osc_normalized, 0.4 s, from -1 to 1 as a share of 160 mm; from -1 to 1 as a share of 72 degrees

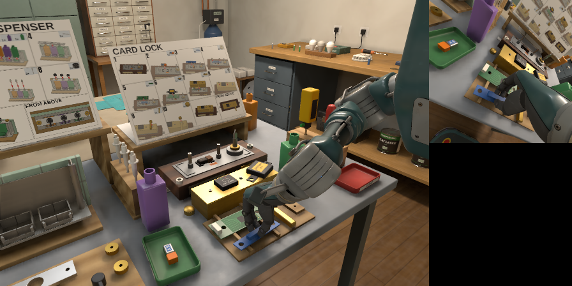R 311 143 833, -1 1 -100, 100 5 -1, 8, tips 15 36 124, 23 57 126, 6 60 125, -10 43 56, -22 42 51. Camera -85 472 1288, 78 -44 -44, -50 -87 -1

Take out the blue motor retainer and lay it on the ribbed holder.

[0.000, 0.000, 0.000, 0.000, 0.000, 0.000, 0.74, -0.012, -0.077, 0.021, 0.003, 0.052, 0.012, 0.001, 0.046, 0.013, 0.000, 0.000, 0.000, 0.000, 0.000, 0.000]
